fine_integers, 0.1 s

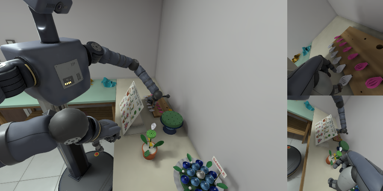R 440 -179 404, 0 0 -100, 0 100 0, 17, tips 15 24 124, 16 69 125, 6 43 74, -10 40 66, -21 39 60. L 399 522 85, -9 -2 -100, 57 -82 -4, 20, tips 15 -23 124, 15 -72 125, 6 -43 74, -10 -40 66, -22 -40 59. Base. Camera 664 -408 802, -30 79 -53, 92 38 5
43996,-17949,40406,16,-31404,-77,1696,1504,2430,12404,1552,6913,12538,618,4340,7403,-980,4001,6606,-2137,3946,5967,39888,52188,8520,-29861,-9309,1425,1978,1472,-2262,12422,1521,-7177,12546,626,-4303,7371,-978,-4006,6577,-2159,-3953,5897,0,0,0

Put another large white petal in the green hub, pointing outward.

44024,-17944,40389,17,-31400,-81,1721,1510,2408,12406,1543,6884,12532,581,4390,7351,-984,4000,6593,-2090,3937,5951,39738,52039,6005,-29861,-9289,1425,2185,1555,-2094,12422,1507,-7188,12544,623,-4314,7393,-980,-4007,6590,-2140,-3955,5901,0,0,2
